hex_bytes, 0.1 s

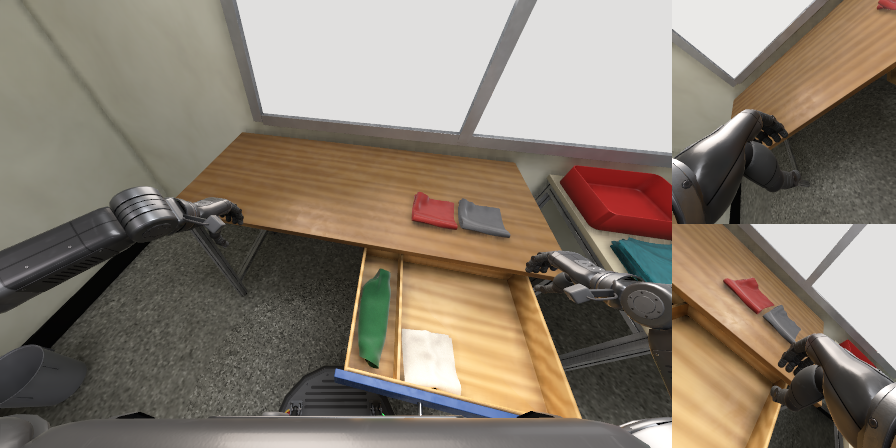R 502 513 266, 1 98 18, 8 -18 98, 31, tips 15 24 124, 21 70 125, 4 70 125, -13 70 122, -28 72 109. L -272 452 368, 2 100 8, -21 8 -97, 56, tips 15 -11 125, 21 -82 125, 4 -83 126, -13 -83 121, -27 -85 109. Base. Head 0 49. Camera 1446, 0 75 66, 100 0 0

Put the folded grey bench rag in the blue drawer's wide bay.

80A8358048008008009CE8017C380380083C80180083F7FF7F78568017FE8508028008008008008008006AB800800800800800800800800800800800800800800800800800800800800
